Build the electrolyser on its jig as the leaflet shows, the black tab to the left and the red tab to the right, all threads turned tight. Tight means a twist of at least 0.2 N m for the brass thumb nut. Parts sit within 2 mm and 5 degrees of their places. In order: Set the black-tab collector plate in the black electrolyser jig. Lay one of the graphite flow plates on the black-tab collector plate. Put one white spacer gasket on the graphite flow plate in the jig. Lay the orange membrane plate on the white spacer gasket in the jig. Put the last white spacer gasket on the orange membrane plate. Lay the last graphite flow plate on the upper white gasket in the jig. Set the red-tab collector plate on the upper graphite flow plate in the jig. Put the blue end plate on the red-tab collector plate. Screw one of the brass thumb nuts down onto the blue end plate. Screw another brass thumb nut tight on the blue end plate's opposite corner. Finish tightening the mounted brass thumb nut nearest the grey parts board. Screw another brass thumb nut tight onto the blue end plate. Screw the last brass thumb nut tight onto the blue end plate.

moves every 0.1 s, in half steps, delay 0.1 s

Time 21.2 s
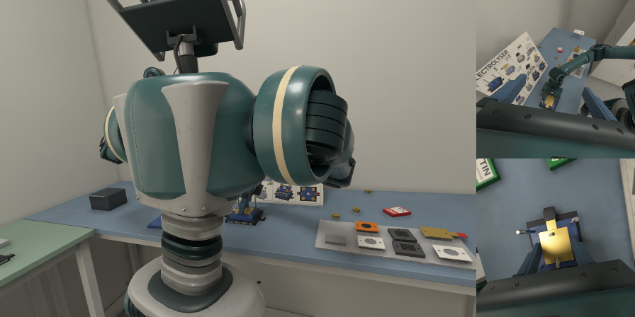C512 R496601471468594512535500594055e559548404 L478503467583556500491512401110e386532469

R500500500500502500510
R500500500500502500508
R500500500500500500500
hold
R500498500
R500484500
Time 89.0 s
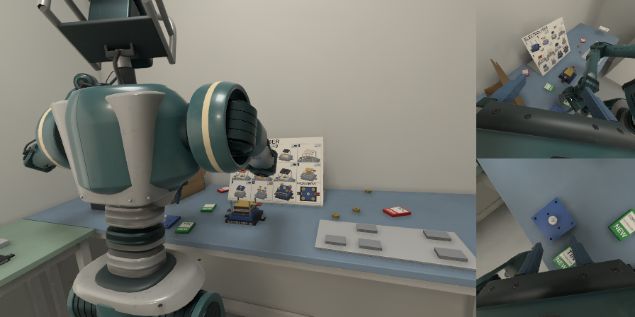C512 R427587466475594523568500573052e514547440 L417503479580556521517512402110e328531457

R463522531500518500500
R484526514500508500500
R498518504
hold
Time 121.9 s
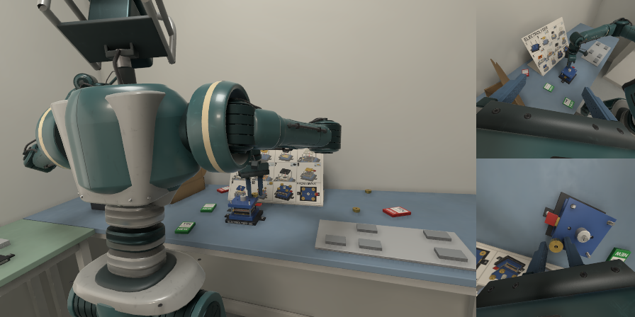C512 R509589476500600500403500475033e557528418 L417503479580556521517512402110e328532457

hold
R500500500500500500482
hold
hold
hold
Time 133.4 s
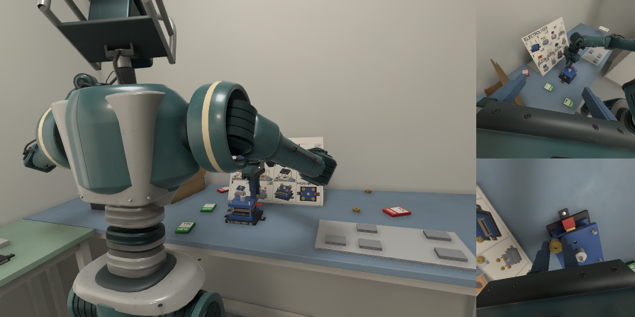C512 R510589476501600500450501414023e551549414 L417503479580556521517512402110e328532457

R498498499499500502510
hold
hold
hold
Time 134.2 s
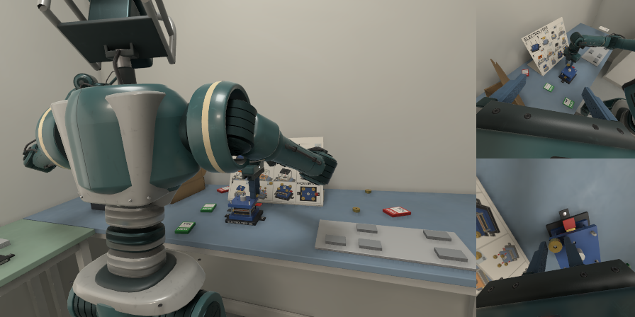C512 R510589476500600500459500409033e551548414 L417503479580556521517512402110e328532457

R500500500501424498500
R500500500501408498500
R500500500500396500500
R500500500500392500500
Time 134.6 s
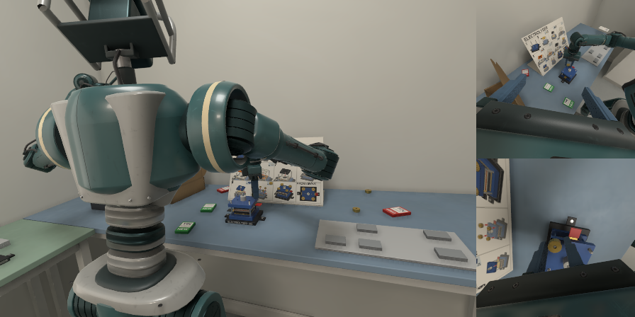C512 R510589476500600500516500401033e552545415 L417503479580556521517512402110e328532457

R500500500500390500500
R500500500500390500500
R500500500500390500500
R501500498500390500500
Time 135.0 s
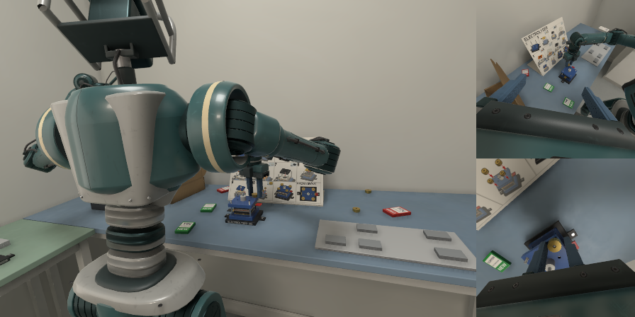C512 R510589476500600500581500441033e554541415 L417503479580556521517512402110e328532457

R500500500502390501500
R500500500502390501500
R500500500500390500500
R500500500500390500500
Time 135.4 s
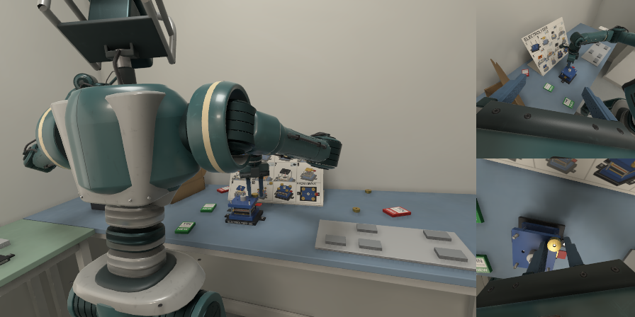C512 R510589476500600500599500516033e555538415 L417503479580556521517512402110e328532457

R500500500500392500500
R502498501502392501500
R500500500502390501500
R500500500501390498500
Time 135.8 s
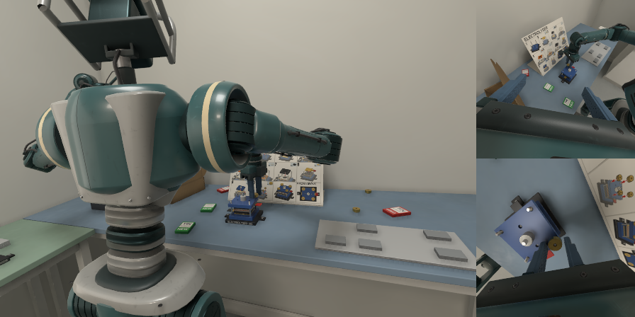C512 R510589476500600500559500581033e556535416 L417503479580556521517512402110e328532457

R500500500501390498500
R500500500500390500500
R500500500500390500500
R500500500500390500500
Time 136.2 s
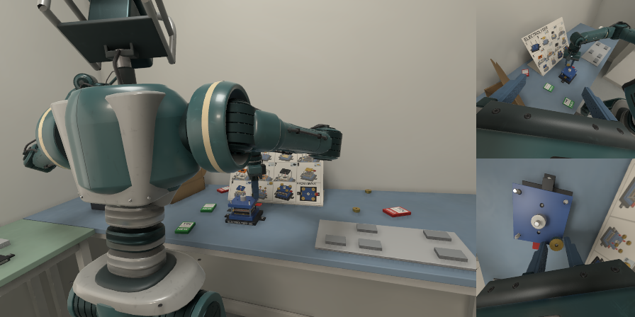C512 R510589476500600500484500599033e557532417 L417503479580556521517512402110e328532457

R500500500500390500500
R500500500500390500500
R500500500500414500500
R501500498500456500500
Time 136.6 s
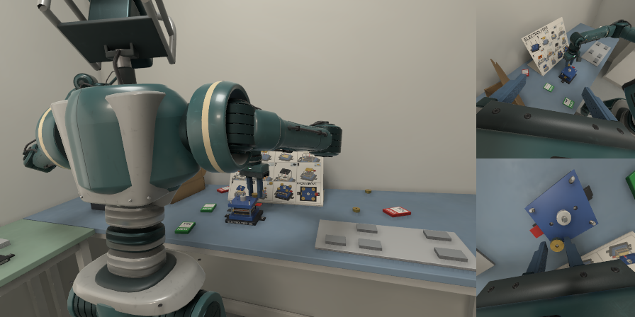C512 R510589476500600500420500559033e557530417 L417503479580556521517512402110e328532457

hold
hold
hold
R499500502500500500482
hold
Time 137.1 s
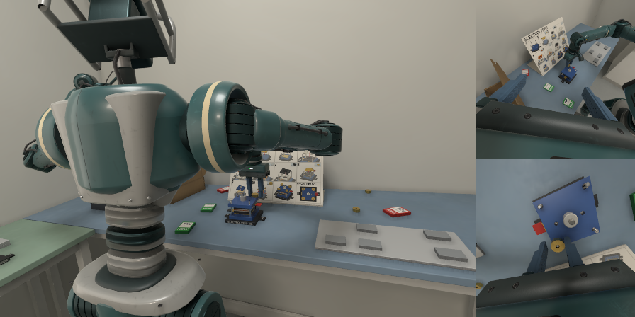C512 R510589475500600500414500550033e557530417 L417503479580556521517512402110e328532457

hold
hold
R505500498500522500500
R505500498500560500500
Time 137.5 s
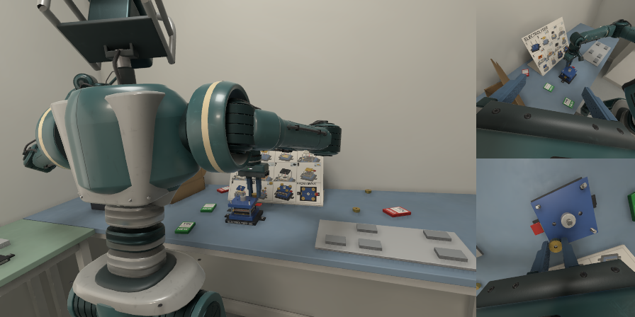C512 R509589476500600500413500550023e557530417 L417503479580556521517512402110e328532457

R505500498498590499500
R506500496498602499500
R506500496498604499500
R506500496498604499500
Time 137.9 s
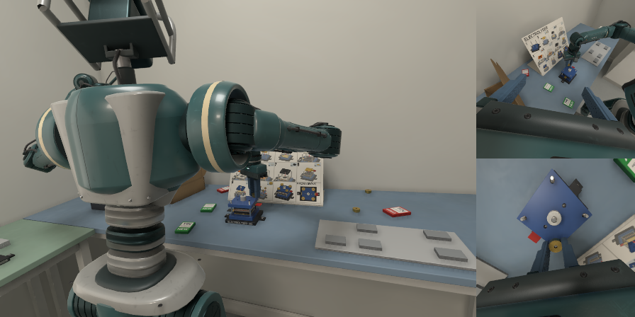C512 R509589476500600500451500587023e557531417 L417503479580556521517512402110e328532457

R506500496498602499500
R506500496498602499500
R506500496498602499500
R506500496497604501500
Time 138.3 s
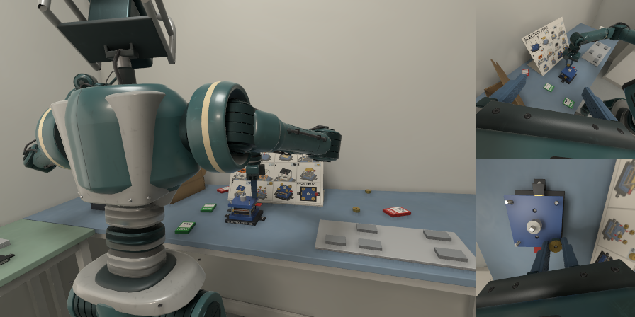C512 R509589476500600501520499598023e556534417 L417503479580556521517512402110e328532457

R506500496497582501500
R504500495498544499500
hold
hold
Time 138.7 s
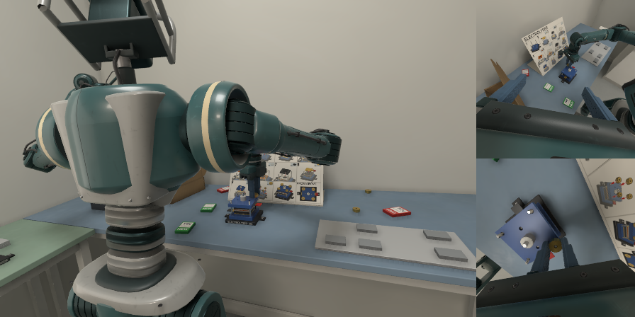C512 R509589476499600501568500573023e556536416 L417503479580556521517512402110e328532457

hold
R504500495498500499513
hold
hold
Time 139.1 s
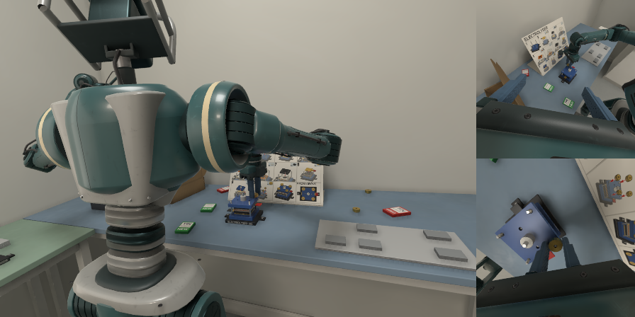C512 R510589476500600500569500573031e556536416 L417503479580556521517512402110e328532457

hold
R500492500
R500476500
R514460498503498499516
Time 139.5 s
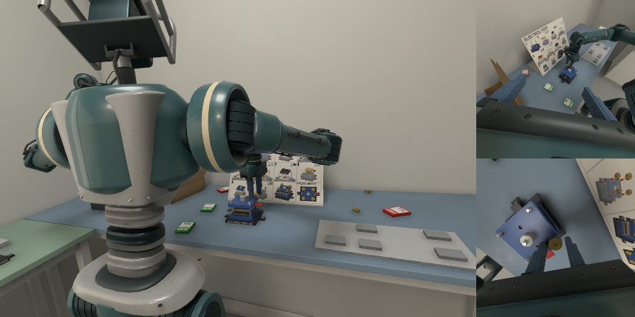C512 R510588476500600500569500573036e556535416 L417503479580556521517512402110e328532457

R535448497507492495500
R563456495512484490500
R586482493515476487500
R601504489518472486500
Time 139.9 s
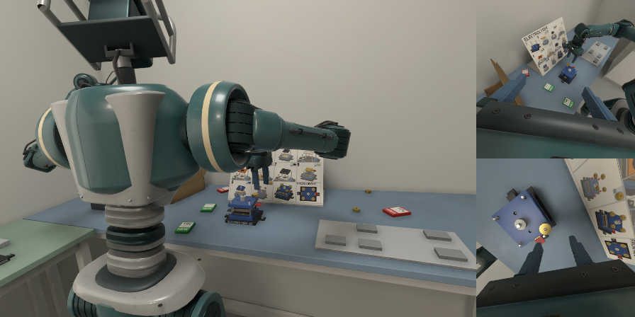C512 R519579475504600506562492578052e560531412 L417503479580556521517512402110e328532457

R606512487519472485500
R605512489516472486500
R606512492513472486500
R608514493509472486500
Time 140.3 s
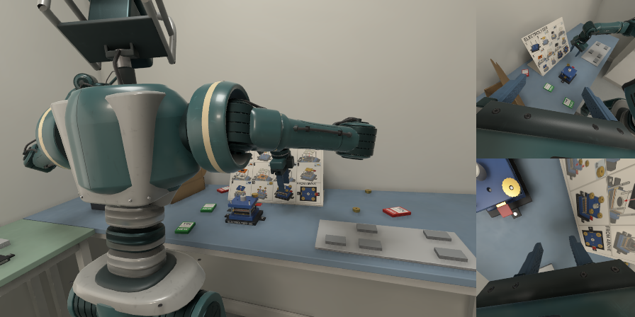C512 R541581473512597520544477587052e568528397 L417503479580556521517512402110e328532457

R609516491504470487500
R609518491498470486500e510486461
R608518493495472487500e507488472
R606518492493472488500e504492482
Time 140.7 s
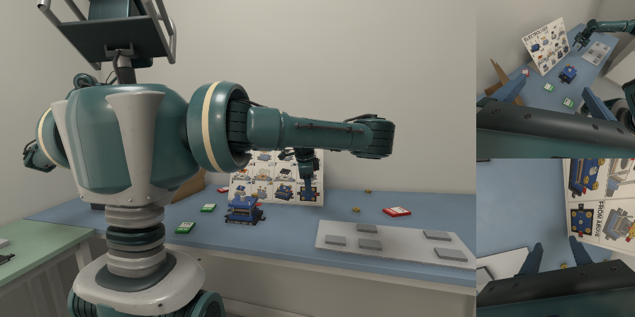C512 R563585471516596524522473594052e571526385 L417503479580556521517512402110e328532457

R606518492491472487500e502498492
R606520492489472490500e500498500
R604522488486472497500
R591520487479474506500
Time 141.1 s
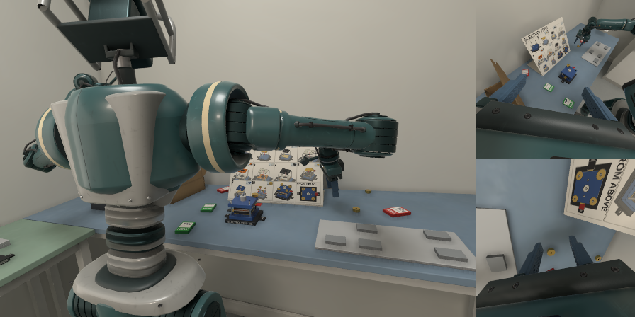C512 R586589469518596520501479598052e572525383 L417503479580556521517512402110e328532457

R571518486476478513500
R556518485476482517500
R547522485478486518500
R535526488482490514500
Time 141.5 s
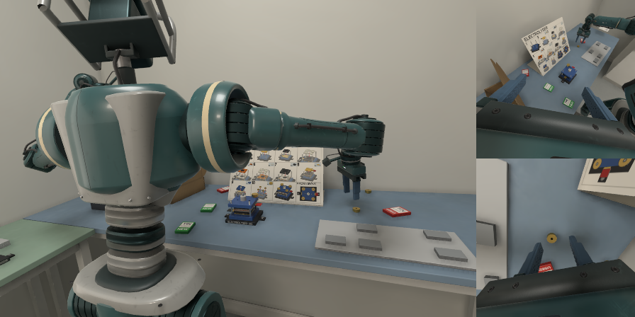C512 R600593465505600506488495599052e570526391 L417503479580556521517512402110e328532457

R517532493490494506500
R506528496
R501516498500500500500
hold
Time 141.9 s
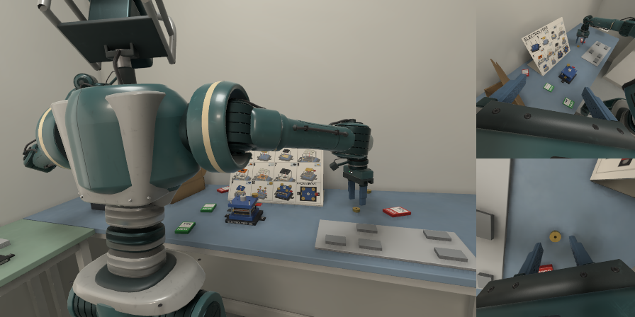C512 R603599464500600500484500599052e567529400 L417503479580556521517512402110e328532457

hold
R500512500500500500488
R500526500
R498534499
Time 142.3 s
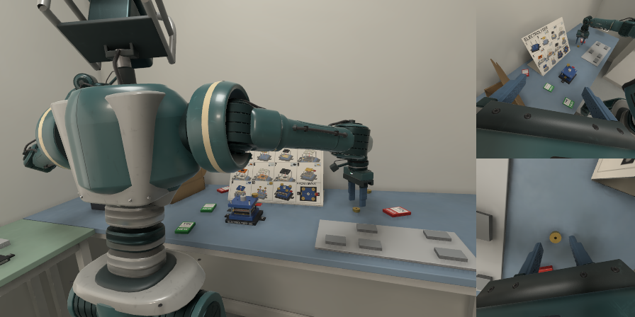C512 R603601464500600500484500599047e566529400 L417503479580556521517512402110e328532457

R498532499
R500528500
R500520500
R500512500
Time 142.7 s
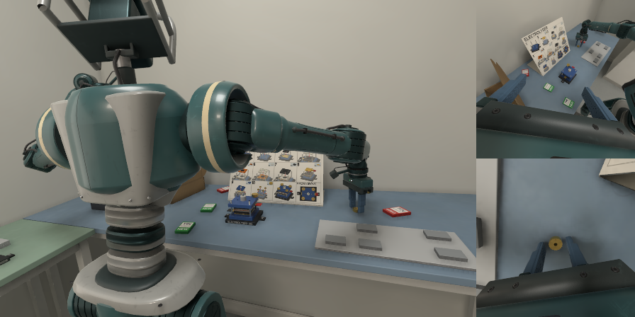C512 R603607464500600500484500599040e565532402 L417503479580556521517512402110e328532457

hold
hold
R500500500501500498475
hold
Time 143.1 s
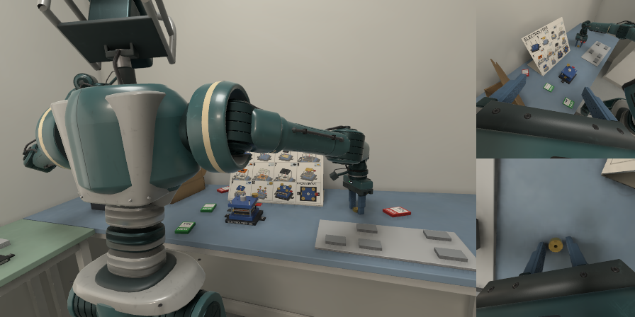C512 R603608464500600500484500599040e564533403 L417503479580556521517512402110e328532457

hold
hold
hold
hold
R500484500
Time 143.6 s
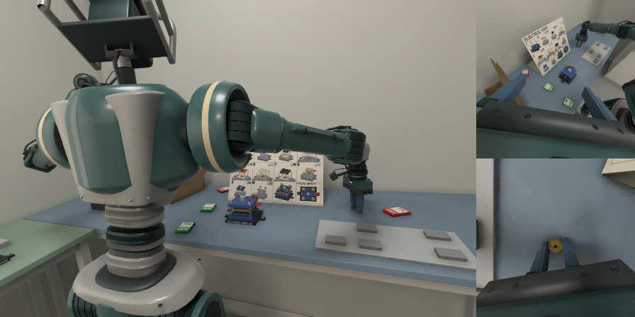C512 R603608464500600500484500599025e565533402 L417503479580556521517512402110e328532457

R496466500500498500500
R480450499503490495500
R458446500507480490500
R445452500509472486500
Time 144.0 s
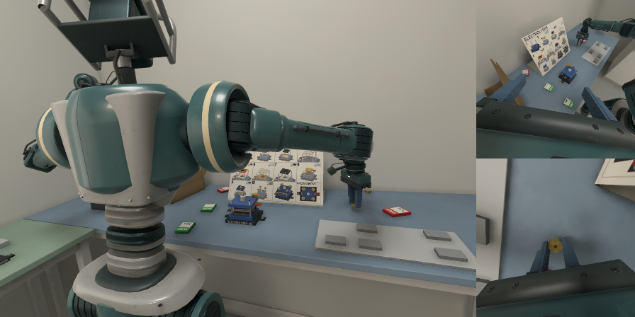C512 R600601464503600502480499598025e567530398 L417503479580556521517512402110e328532457

R436464500511470486500
R431472500511468486500
R431474500511468486500
R431474500510466485500
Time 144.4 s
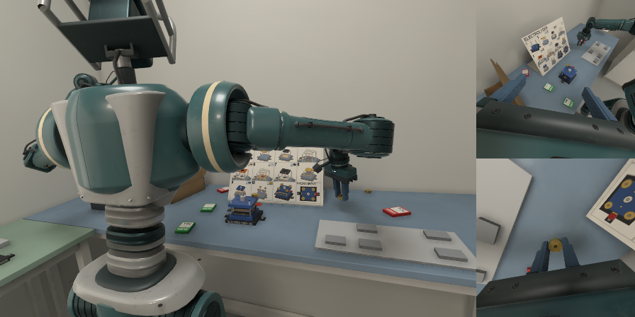C512 R587593464513598512458495591025e571526385 L417503479580556521517512402110e328532457

R430474502511466483500
R429474503510466485500
R426474502508466488500
R421476502505464489500
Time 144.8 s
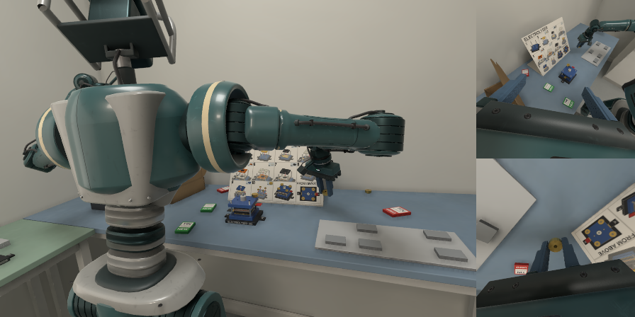C512 R573587465520595523437494578025e572524379 L417503479580556521517512402110e328532457

R417478502502464492500
R412482502499462493500
R410482503498462495500e499494520
R411482504497462496500
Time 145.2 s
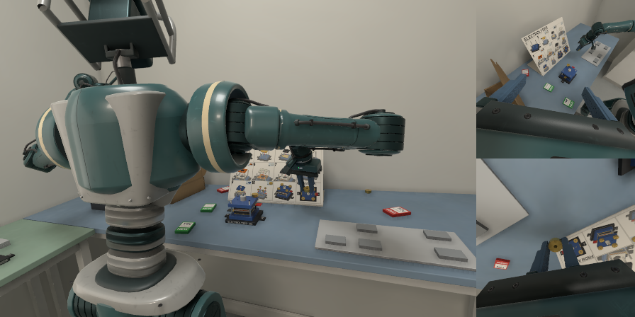C512 R555583465519594530419498558025e572523378 L417503479580556521517512402110e328532457

R411482504497462496500
R411484501497462496500
R411484501498462495500
R412482502498462495500
